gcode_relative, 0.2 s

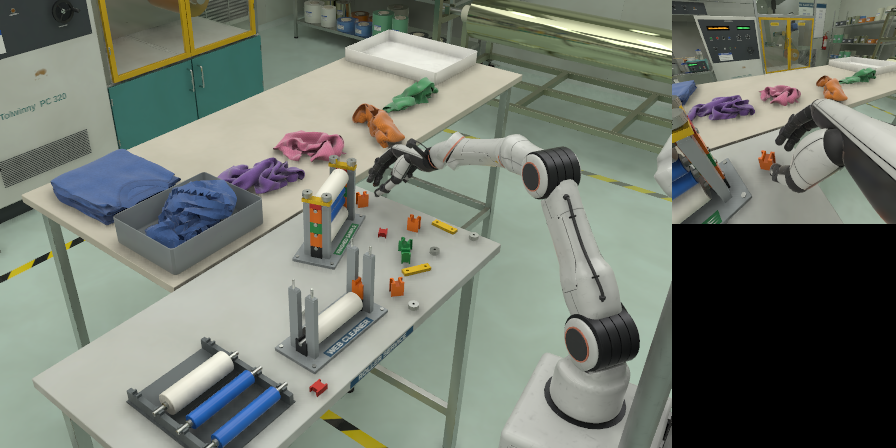R 796 -391 71, 52 34 -78, 65 -75 11, 36, tips 21 38 176, 34 95 178, 9 95 178, -14 57 94, -30 55 84. Base. Camera -46 1205 1103, 44 -71 -54, -85 -53 0

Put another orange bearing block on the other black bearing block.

G91 G1 X3.2 Y2.0 Z-1.6 A0.0 B0.0 C0.3 S36.0
